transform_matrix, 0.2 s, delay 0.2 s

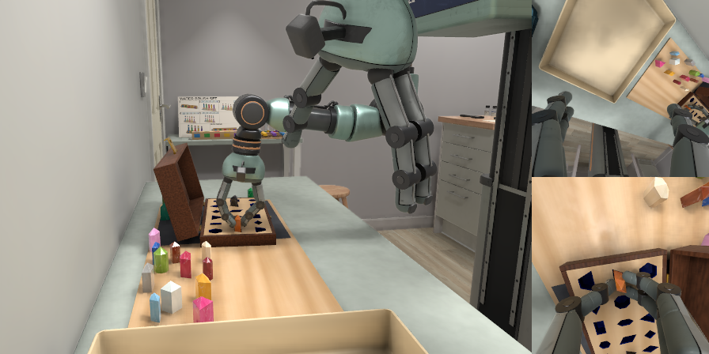R 410 -234 59, 12 -3 -99, 98 -15 12, 7, tips 0 -13 145, 12 11 146, -12 12 146. L 363 282 279, 0 -26 -97, 50 -84 23, 126, tips 0 75 145, 12 -74 147, -12 -74 147. Base. Camera 505 658 348, -17 -96 -21, -98 17 0
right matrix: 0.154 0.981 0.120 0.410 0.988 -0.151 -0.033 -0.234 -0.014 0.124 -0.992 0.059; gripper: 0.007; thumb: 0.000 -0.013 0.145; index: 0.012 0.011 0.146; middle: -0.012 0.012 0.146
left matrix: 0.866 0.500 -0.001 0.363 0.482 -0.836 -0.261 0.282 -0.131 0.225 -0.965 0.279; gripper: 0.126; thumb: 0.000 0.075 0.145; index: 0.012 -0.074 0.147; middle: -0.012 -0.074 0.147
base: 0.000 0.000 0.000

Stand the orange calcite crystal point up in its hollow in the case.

right matrix: 0.154 0.981 0.121 0.410 0.988 -0.151 -0.033 -0.234 -0.014 0.124 -0.992 0.054; gripper: 0.000; thumb: 0.000 -0.006 0.142; index: 0.012 0.005 0.145; middle: -0.012 0.008 0.144
left matrix: 0.866 0.500 -0.001 0.363 0.483 -0.837 -0.259 0.282 -0.130 0.224 -0.966 0.279
